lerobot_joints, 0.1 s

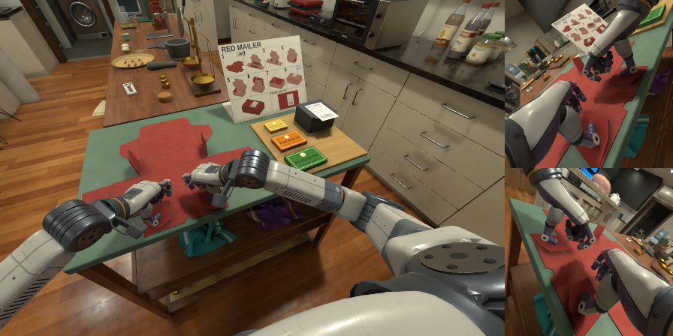R joints 35 36 -47 118 39 -58 23, 515 -38 796, 16 26 -95, 75 59 29, 30, tips 15 16 107, 16 78 107, 6 43 74, -10 40 66, -21 39 60. L joints 40 43 -54 119 42 -52 27, 516 60 796, 16 -26 -95, -75 59 -28, 30, tips 15 -16 107, 16 -78 107, 6 -43 74, -10 -40 66, -21 -39 60. Torso joints 575. Base. Camera 123 -33 1288, 63 -28 -72, -40 -91 0
{"right_j1.pos": 34.6, "right_j2.pos": 36.0, "right_j3.pos": -46.8, "right_j4.pos": 118.2, "right_j5.pos": 39.2, "right_j6.pos": -57.8, "right_j7.pos": 22.9, "right_grip.pos": 31, "right_thumb_x.pos": 14.8, "right_thumb_y.pos": 16.2, "right_thumb_z.pos": 106.7, "right_index_x.pos": 16.0, "right_index_y.pos": 78.2, "right_index_z.pos": 107.1, "right_middle_x.pos": 6.0, "right_middle_y.pos": 43.3, "right_middle_z.pos": 74.5, "right_ring_x.pos": -9.9, "right_ring_y.pos": 39.9, "right_ring_z.pos": 66.4, "right_little_x.pos": -21.4, "right_little_y.pos": 39.0, "right_little_z.pos": 59.8, "left_j1.pos": 40.1, "left_j2.pos": 43.3, "left_j3.pos": -53.6, "left_j4.pos": 118.8, "left_j5.pos": 42.0, "left_j6.pos": -52.0, "left_j7.pos": 27.3, "left_grip.pos": 31, "left_thumb_x.pos": 14.9, "left_thumb_y.pos": -16.0, "left_thumb_z.pos": 106.8, "left_index_x.pos": 15.9, "left_index_y.pos": -78.4, "left_index_z.pos": 107.2, "left_middle_x.pos": 5.9, "left_middle_y.pos": -43.4, "left_middle_z.pos": 74.2, "left_ring_x.pos": -9.8, "left_ring_y.pos": -40.0, "left_ring_z.pos": 66.1, "left_little_x.pos": -21.4, "left_little_y.pos": -39.0, "left_little_z.pos": 59.7, "t1.pos": 575.2, "forward.pos": 0.0, "left.pos": 0.0, "turn_left.pos": 0.0}

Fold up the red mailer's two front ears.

{"right_j1.pos": 40.4, "right_j2.pos": 39.1, "right_j3.pos": -46.1, "right_j4.pos": 120.0, "right_j5.pos": 47.9, "right_j6.pos": -61.3, "right_j7.pos": 17.9, "right_grip.pos": 31, "right_thumb_x.pos": 15.2, "right_thumb_y.pos": 14.8, "right_thumb_z.pos": 106.5, "right_index_x.pos": 15.9, "right_index_y.pos": 78.2, "right_index_z.pos": 107.1, "right_middle_x.pos": 5.9, "right_middle_y.pos": 43.3, "right_middle_z.pos": 74.6, "right_ring_x.pos": -9.7, "right_ring_y.pos": 40.0, "right_ring_z.pos": 66.7, "right_little_x.pos": -21.1, "right_little_y.pos": 39.3, "right_little_z.pos": 60.1, "left_j1.pos": 45.7, "left_j2.pos": 46.6, "left_j3.pos": -52.9, "left_j4.pos": 120.6, "left_j5.pos": 51.1, "left_j6.pos": -54.3, "left_j7.pos": 21.4, "left_grip.pos": 32, "left_thumb_x.pos": 15.9, "left_thumb_y.pos": -14.0, "left_thumb_z.pos": 105.8, "left_index_x.pos": 15.8, "left_index_y.pos": -78.4, "left_index_z.pos": 107.2, "left_middle_x.pos": 5.9, "left_middle_y.pos": -43.4, "left_middle_z.pos": 74.3, "left_ring_x.pos": -9.9, "left_ring_y.pos": -40.2, "left_ring_z.pos": 65.4, "left_little_x.pos": -21.2, "left_little_y.pos": -39.3, "left_little_z.pos": 60.1, "t1.pos": 575.2, "forward.pos": 0.0, "left.pos": 0.1, "turn_left.pos": 0.0}
